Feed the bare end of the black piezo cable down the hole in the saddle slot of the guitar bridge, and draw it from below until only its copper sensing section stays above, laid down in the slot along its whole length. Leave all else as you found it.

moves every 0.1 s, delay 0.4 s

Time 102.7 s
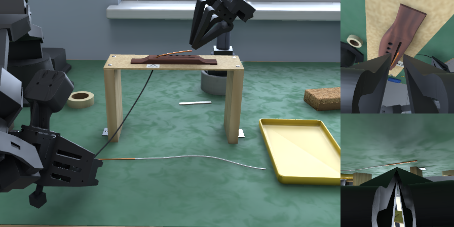C526 R470590380535557575409501542000 L510549418440580504528525407014

L484492499525469501495
L483494500525469501500
L482495500525469501500
L482497501525469501500
L482498501524471501500
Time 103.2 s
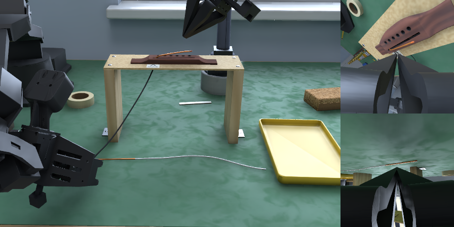C526 R470590381535557575409501542000 L507546417437577503562553442000

L485497501520476501500
L488496501515482501500
L492494501508489501500
hold
L496491501
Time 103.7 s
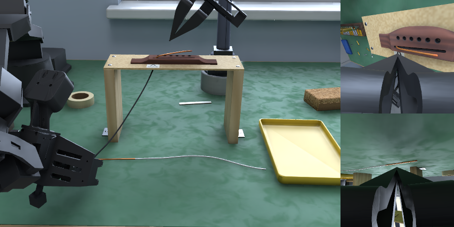C526 R470590381535557575409501542000 L501547417437577503577563494000

L497490501500500502500
hold
hold
L498495501
L497499501500500502500
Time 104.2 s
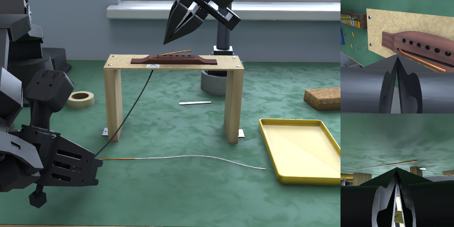C526 R470590381535557575409501542000 L499549417437578502578562511000

L497504500
L497507499
L498508498500500501500
L498508497
L498507497
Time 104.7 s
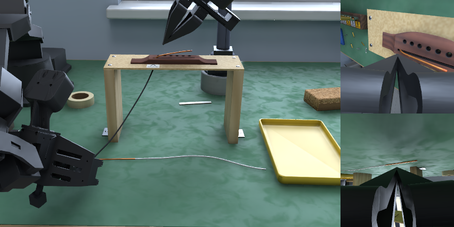C526 R470590381535557574409501542000 L498549417437578503577562511000

L498505497
L498502497
hold
hold
hold
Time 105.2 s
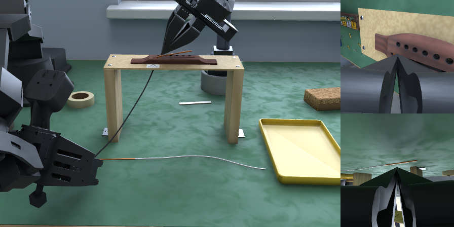C526 R470590381535557574409501542000 L497554417437578503578562511000

hold
hold
hold
L499499499
L499499501
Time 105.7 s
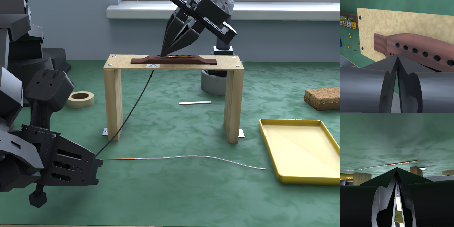C526 R470590381535557574409501542000 L497554417437578503577562511000

L499500503
L499500504500501501500
hold
hold
hold
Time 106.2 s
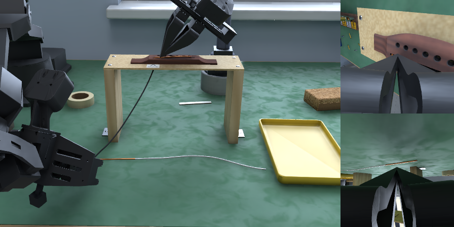C526 R470590381535557574409501542000 L497554417437577503577563511000

hold
L498494502
L498489501499500502500
L497484500
L497480500499500501500
L493479500
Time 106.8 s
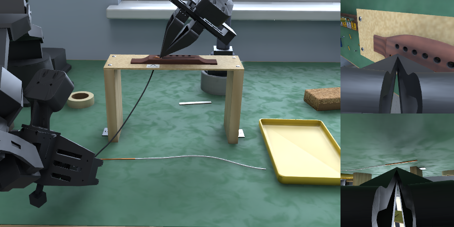C526 R470590381535557574409501542000 L497555417437577503577563511000

L490483500
L487488500
L487492500
L490493500
L493492500499500502500
hold
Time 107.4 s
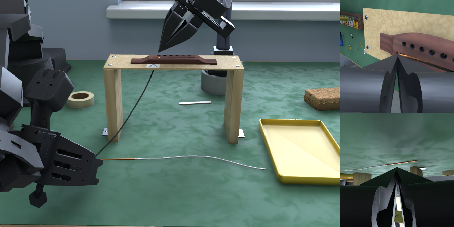C526 R470590381535557574409501542000 L496552417437578503578562511000

hold
R503479497 L499482502499500503500
R503479499 L500477502499501505500
L501478503
L501479503
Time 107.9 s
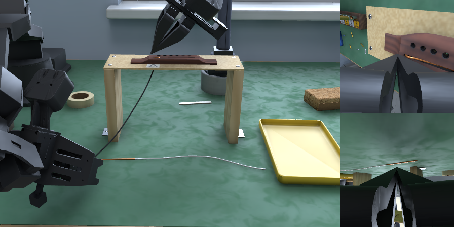C526 R470590381535557574409501542000 L493553416437578503578562511000

L502482502
R503479497 L502483502
L504482500498499505500
L507481499
L510481500
L511481500
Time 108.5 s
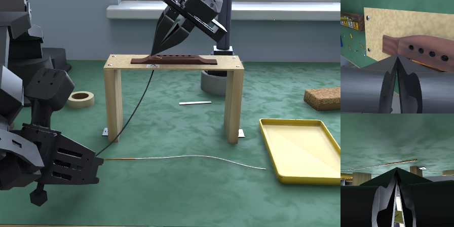C526 R470590381535557575409501542000 L493554417438578504578562511000

L512481500
L512481500
L513481500
L513481500
L513481499
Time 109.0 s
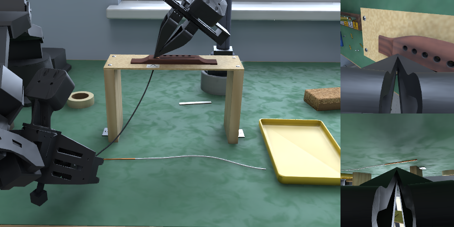C526 R470590381535557575409501542000 L495555417436577503577563511000

L513481499
L513479499
L512476499
L510468499
L507459498498499504500
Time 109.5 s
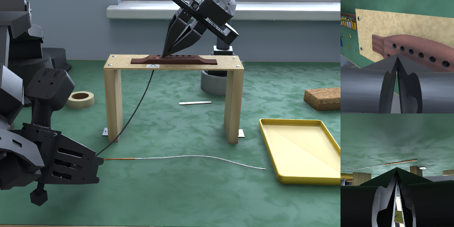C526 R470590381535557575409501542000 L498555417436577503577563511000

L506453498
L503449497
L502453498
hold
hold
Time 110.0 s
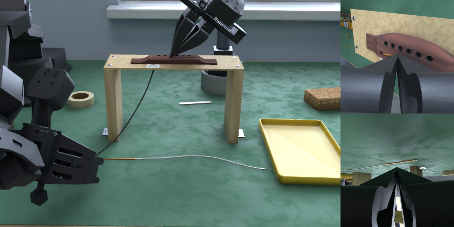C526 R470590381535557575409501542000 L502555417438578503578562511000

hold
R503479496495500499510 L502465498498500506510
R503479496495500499514 L503463497498500506517
R503479495 L505459496
R502478493495499498510 L507455495498500507522
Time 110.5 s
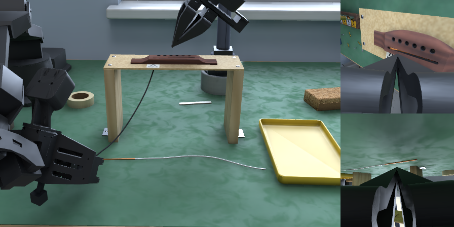C526 R470590381535557575409501542000 L502550417438578503578561511000

R499475490494499498500 L509451495
R495472488493499499512 L511449495498500507523
R491468488492500500500 L512448495
R487463490490501502518 L513449495497500506519
R485455493487501503500 L512450494
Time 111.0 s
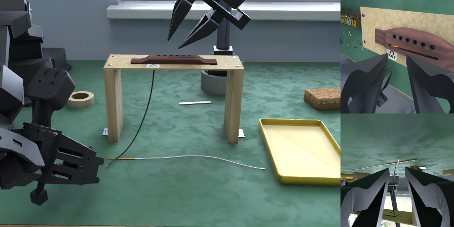C526 R470589381535557574409500542023 L503548416438579503578561512026

R485448496485501503518 L511452494497500506508
R487448500484500503500 L509455495
R488451502485500503507 L508458497
R490457502487500502500
R492464500489501501500
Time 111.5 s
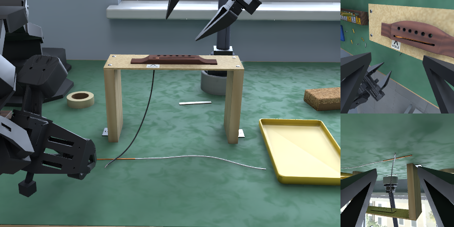C526 R467585379533561572409500542050 L506541414438578503578561512061

R495471499
hold
hold
hold
hold
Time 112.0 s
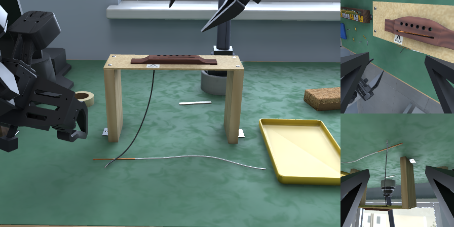C526 R463574380529571564409500542066 L508537413438578503578562512066

hold
hold
hold
hold
hold
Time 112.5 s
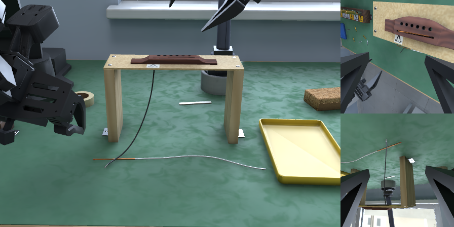C526 R462573380529572563409501542066 L508537413438578503578562512066

hold
hold
hold
hold
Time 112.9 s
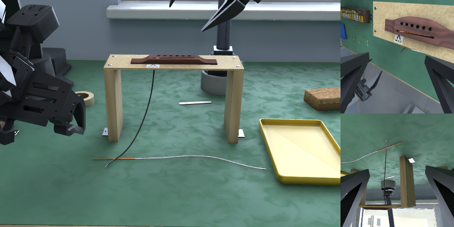C526 R462573380529572563409501542066 L508537413438578503578562512066

hold
hold
hold
hold
hold
hold
hold
hold
L504470500
done
